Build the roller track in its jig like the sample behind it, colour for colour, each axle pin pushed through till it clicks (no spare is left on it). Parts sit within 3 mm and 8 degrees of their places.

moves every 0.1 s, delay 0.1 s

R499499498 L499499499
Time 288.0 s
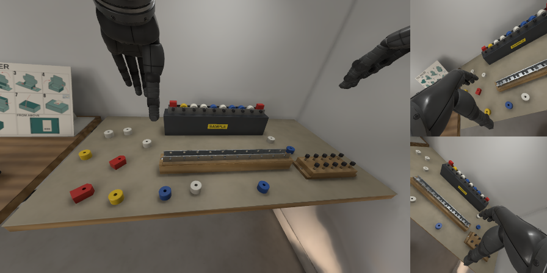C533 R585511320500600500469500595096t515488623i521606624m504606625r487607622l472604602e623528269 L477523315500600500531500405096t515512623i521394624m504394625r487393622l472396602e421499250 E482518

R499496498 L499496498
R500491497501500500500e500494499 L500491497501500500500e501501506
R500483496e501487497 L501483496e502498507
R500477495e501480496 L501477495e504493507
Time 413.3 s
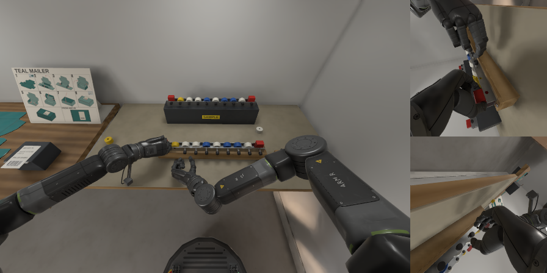C547 R480628335499511599408538494026t515526624i524568625m506568625r490540564l478540558e571580306 L453624355501553585400501501016t516475624i516434625m506455563r490457556l478458551e377587259 E500545

R547489493483508507500l501500501e546482492
R552489496481509508500e553477488
R556489499479509508500e557473481
R557489500478510508500l500499501e558470475
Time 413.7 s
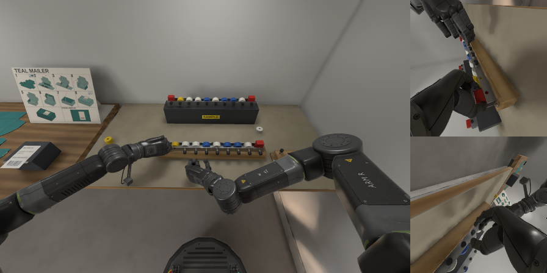C547 R497625331507534594404529496027t515526624i524568625m506568625r490540566l479540559e588574303 L453624354501553585400501501016t515475624i516434625m506455563r490457556l478458551e377587259 E500545

R558489502478510508500e557466469
R557489503478510508500e553464465
R558490504478510508500e548463461
R558491504478510508500e542462459
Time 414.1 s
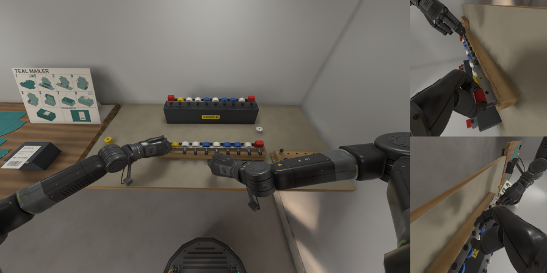C547 R519623332513561578402518502027t515526624i524568625m506568625r490540566l478539560e610561292 L453624355501553585400501501016t515475624i516434625m506455563r490457556l478458551e376587259 E500545

R557492505479509508500
R555493506479509508500
R549493506481509508500
R544494505483508507500
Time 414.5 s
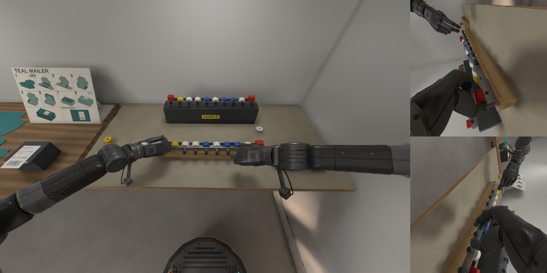C547 R542620333513582555401509510027t515526624i524568625m506568625r490540566l478539560e625547276 L453623354501553585400501501016t515475624i516434625m506455563r490457556l478458551e376587259 E500545

R542496505484508506500e511490477
R545497506482508506500e512507478
R549498506480508507500
R551499506480508508500
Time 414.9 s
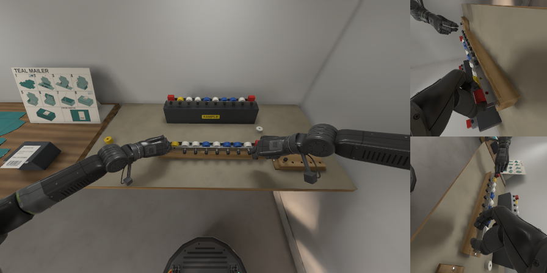C547 R560619335511593534402504520027t515526624i524568625m506568625r490540566l478539560e630542266 L453623354501553585400501501016t515475624i516434625m506455563r490457556l478458551e376587259 E500545

R549500506481508508500
R543502506483507507500
R536504505485506505500
R526508504489504504500
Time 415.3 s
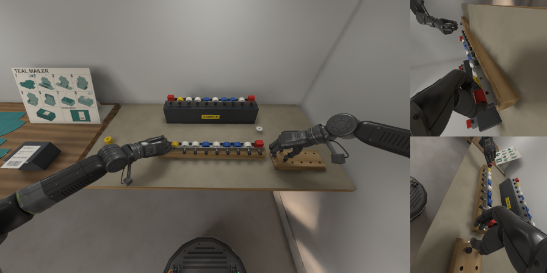C547 R579620337502600508405500530027t515526624i524568625m506568625r490540566l478539560e631547262 L453623354501553585400501501016t515475624i516434625m506455563r490457556l478458551e376587259 E500545

R517510503492503503500
R509508502495502501500
hold
hold
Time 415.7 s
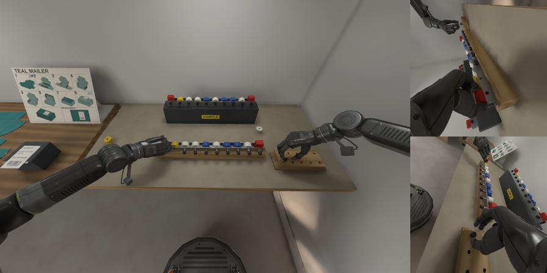C547 R587623337498600496406499535027t515526624i524568625m506568625r490540566l478539560e630548265 L453623354501553585400501501016t515475624i516434625m506455563r490457556l478458551e376587259 E500545

R499499499500500500500
hold
R500499499
R500501499t500503500i500496500m500497500 Lt501488497i501512497
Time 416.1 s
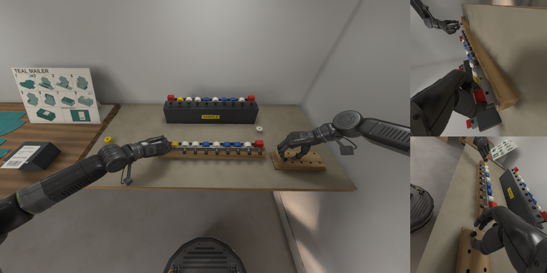C547 R587624338498600495406500535027t515526624i524568625m506568625r490540566l478539560e630549265 L453623354501553585400501501016t515475624i516434625m506455563r490457556l478458551e376587259 E500545

R499506500m500496500 L500500499t500498500i500502500
R498511501t500503500i500496500e497501507 Lt500501500i500499500
R498511501t500503500i500496500m500496500 Lt500501500i500499500
R499508501i500496500m500496500 L499498500t500502500i500498500
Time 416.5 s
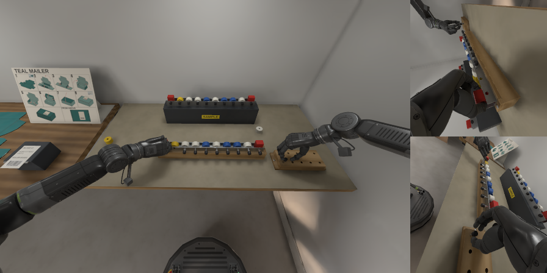C547 R586626338498600495406500535020t515529624i524564625m506564625r490540566l478539560e630549266 L453624354501553585400501501018t515476625i515432626m506455563r490457556l478458551e376587259 E500545

Rt499503500i500495500m500496500 L499494499t500502500i500498500
Rt499503500i500495500m500496500 L499489499t500506500i500493500m500501503r500502502l500501502
Rt500503500i500495500m500496500 L500484499t500511500i500488500m500502507r500501504l500501503
Rt500503500m500496500 L499482500499499499500t500512500i500487500m500502507r500502507l501503504
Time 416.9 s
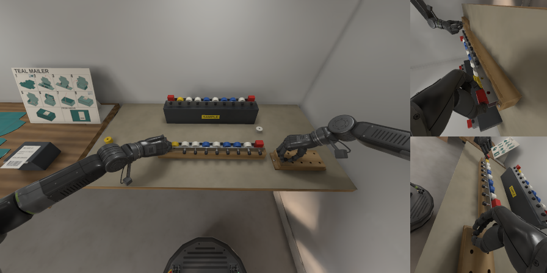C547 R586629338498600495406500535012t515532624i524558625m506559625r490540566l478539560e629549267 L453622354501553585400501501023t515480625i515428626m506455563r490457556l478459551e376586259 E500545

Rt500501500i499499500m500500499 L498484500497495497500t500508500m500500506l501501505
R499498499t501509497i498497498m500498498r500500498l501501498 L496485499494491494500m500500505r500500504
R499494499t502515495i498494497m499495497r500500497 L492487497490487491500r500500502l500499503
R500488499t502517494i498492497m499493497r500500497l501500497 L487486496488483488500m500500502r500500502l500500502
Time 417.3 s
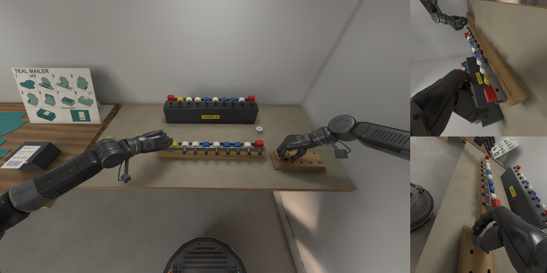C547 R586628338498600495406500535009t515533624i524556625m506558624r490540566l479539559e629549267 L452616354498557582400505495040t515491625i515416626m506457572r490459563l478461557e375586259 E500545

R500482499i499491497m500492497r500500497l501500497 L482485496485479486500
R499479499t501514495r500500497 L480486495484477484500r500500501
R499476500r500500497l500500498 L478486495484476484500r500501501l501500501
R497474500502499499500r500500497l500500498 L477488495483476484500
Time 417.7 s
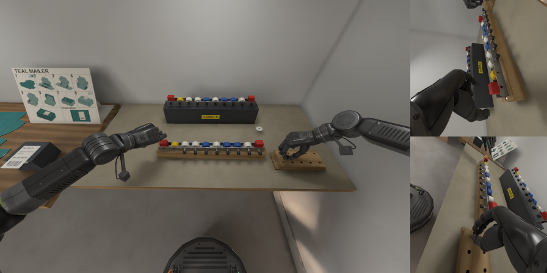C547 R586623338498600495406500535006t515535623i524556625m507557624r490540562l479540556e630548265 L446611352490572568408519467040t515491625i515416626m506457574r490459565l478461559e375587256 E500545

R491473498505498498500 L475489495483476484500
R481473495509496496500t501515495r500501497l500501498e505491488 L475489495483476483500
R468477492513494495500e503490489 L475490495484477484500e497496497
R456481491516493494500 L475490495483476484500
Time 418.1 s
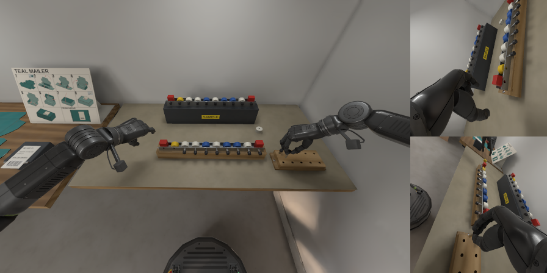C547 R583613338501600501405500533006t515535623i524556625m507557624r490540559l479540553e631546262 L436608350490588546429526434040t515491625i515416626m506457574r490460566l479461560e374587254 E500545

R447488490517492493500r500501499l500501499 L475492495483476484500
R442491490519492493500 L474490496483476484500
R440496490519492493500e491489518 L474491495483477484500
R440499490519492493500r499501499l500501499e486487527 L475491495484478485500
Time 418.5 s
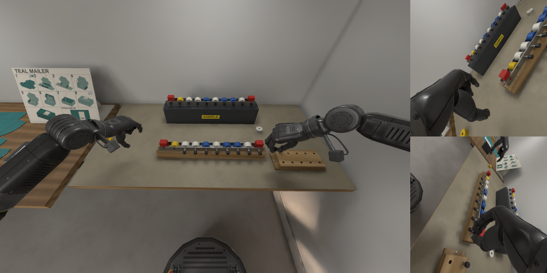C547 R564607335509596525403503523006t515535623i524556625m507557624r490541557l478541552e631542262 L427605347499597522460520410040t515491625i515416626m506457574r490460566l479461560e373584254 E500545

R440502490519491493500e483497534 L477492496486479486500
R441504490519491493500e480508539 L481494497488483488500
R441505492519492494500 L486494497490486491500
R442505493519492494500 L490495497493490494500
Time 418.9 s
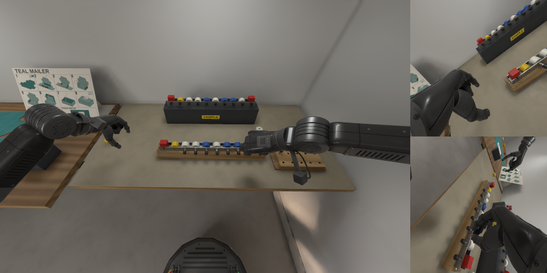C547 R541608332514586550401508512006t515535623i524556625m507557624r490542556l478542551e625540274 L419602344515599505490506401040t515491625i515416626m506457574r490460566l479461560e372582254 E500545

R441506494520492494500
R441508495520492494500 L499499499499499499500
R442509495520492494500
R442510496520491493500e437527541 L501499500
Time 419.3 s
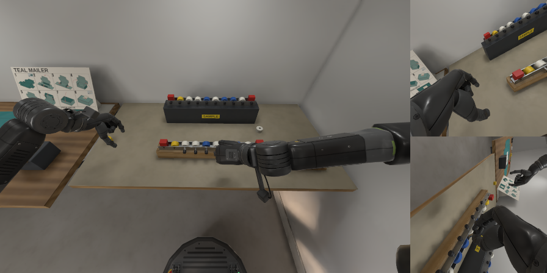C547 R517609330514569571401515505006t515535623i524556625m507557624r490542556l478542551e609549294 L416600343521598500499500400040t515491625i515416626m506457574r490460566l479461560e371580254 E500545

R443512496519491493500e433525534
R443513497519492493500e431525527
R444516498519492493500e433526520
R446517501519491493500e436524512
